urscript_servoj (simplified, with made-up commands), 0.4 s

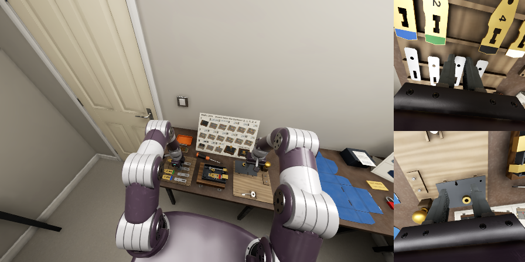R joints 3 38 26 83 0 32 -5, 496 -212 1021, 1 0 -100, -2 100 0, 42. L joints 9 46 35 79 13 21 -110, 457 235 927, 0 -8 -100, 100 2 0, 19. Torso joints 869. Base. Camera 24 18 1748, 69 15 -70, 22 -98 0
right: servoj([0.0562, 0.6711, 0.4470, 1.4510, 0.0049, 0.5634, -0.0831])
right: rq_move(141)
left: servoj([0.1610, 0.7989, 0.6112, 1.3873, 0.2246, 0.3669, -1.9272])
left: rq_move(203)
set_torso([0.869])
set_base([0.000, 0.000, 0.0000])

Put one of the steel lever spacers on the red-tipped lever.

left: servoj([0.1602, 0.7787, 0.6152, 1.4022, 0.2268, 0.3604, -1.9290])
left: rq_move(224)
set_base([0.000, 0.000, 0.0002])
